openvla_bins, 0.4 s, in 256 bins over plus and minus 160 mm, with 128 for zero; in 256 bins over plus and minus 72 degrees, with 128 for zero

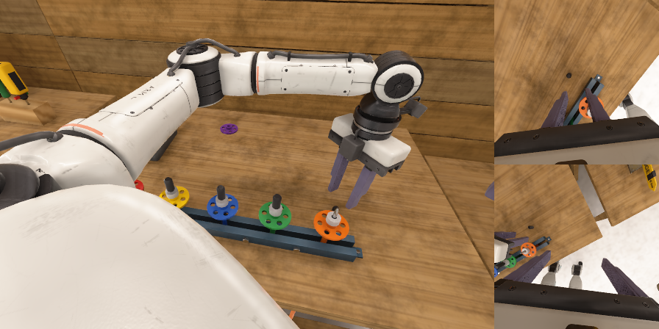R 373 66 259, 0 74 67, 66 50 -56, 128. L 212 65 506, -1 75 66, 46 59 -66, 44. Base. Head 49 42. Camera 515, 0 -74 -67

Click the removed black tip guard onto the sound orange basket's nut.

128 128 128 128 128 128 255 142 146 177 128 123 124 87 128 128 128 128 128
